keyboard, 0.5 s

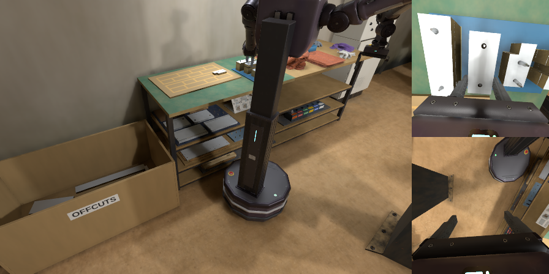R 906 498 1273, 0 100 0, -82 0 58, 110. L 365 707 1942, 0 100 0, 50 -1 -87, 54. Base. Camera 1635, 0 61 79, 100 0 0

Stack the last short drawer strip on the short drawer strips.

L> f6 s1 z15
